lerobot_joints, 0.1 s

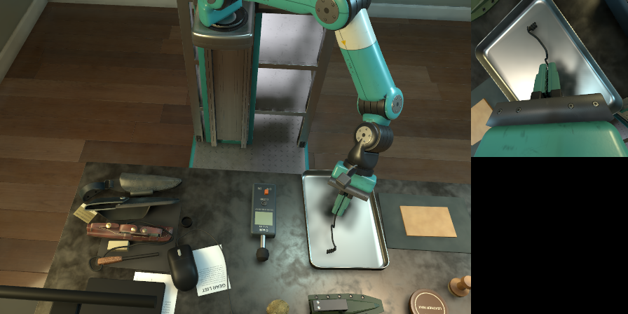R joints -49 67 81 40 16 -122, 719 214 46, 58 -27 -77, -43 -90 0, 2. Torso joints 652. Camera 1139 -16 855, -56 -3 -83, -6 100 1
{"j1.pos": -49.2, "j2.pos": 66.8, "j3.pos": 80.5, "j4.pos": 40.0, "j5.pos": 15.6, "j6.pos": -122.4, "grip.pos": 2, "t1.pos": 651.8}

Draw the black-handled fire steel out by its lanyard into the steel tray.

{"j1.pos": -49.2, "j2.pos": 66.7, "j3.pos": 80.6, "j4.pos": 40.0, "j5.pos": 15.7, "j6.pos": -122.4, "grip.pos": 0, "t1.pos": 651.8}
